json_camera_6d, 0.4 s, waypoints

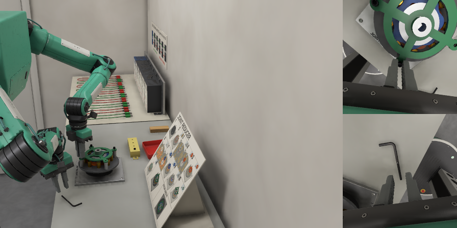R -403 269 1432, 8 89 45, -74 36 -57, 22. L -368 164 1582, -1 93 37, 75 25 -61, 8. Base. Camera 843, 1 -93 -37
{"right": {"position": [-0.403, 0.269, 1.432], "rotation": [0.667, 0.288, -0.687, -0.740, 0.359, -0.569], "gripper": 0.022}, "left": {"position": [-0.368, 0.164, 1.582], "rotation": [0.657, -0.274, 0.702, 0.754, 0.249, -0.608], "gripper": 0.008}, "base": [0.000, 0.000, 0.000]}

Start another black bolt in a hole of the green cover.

{"right": {"position": [-0.403, 0.269, 1.432], "rotation": [0.668, 0.288, -0.687, -0.740, 0.359, -0.569], "gripper": 0.022}, "left": {"position": [-0.368, 0.166, 1.583], "rotation": [0.971, -0.080, 0.223, 0.237, 0.360, -0.902], "gripper": 0.000}, "base": [0.000, 0.000, 0.000]}
